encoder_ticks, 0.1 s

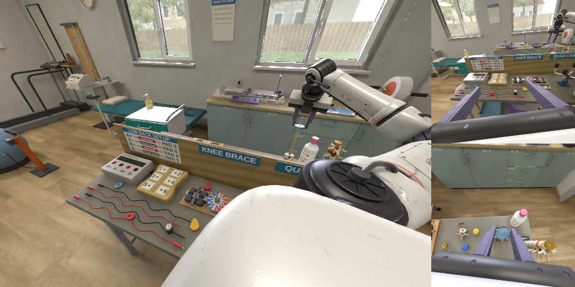R joints 93 130 -73 100 -114 93 56, 103 -777 307, 0 -50 -87, -100 1 0, 41. L joints 19 28 0 132 -95 81 -19, 403 69 322, 30 -89 -35, -94 -34 6, 128. Torso joints 389. Base. Head -58 34. Camera 117 -75 597, 44 -70 -56, -85 -53 0
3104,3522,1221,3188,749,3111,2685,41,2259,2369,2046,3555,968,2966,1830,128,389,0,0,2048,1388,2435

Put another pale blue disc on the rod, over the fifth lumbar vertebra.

3102,3517,1218,3175,747,3105,2679,34,2259,2369,2046,3554,968,2966,1830,128,389,0,0,2048,1389,2436
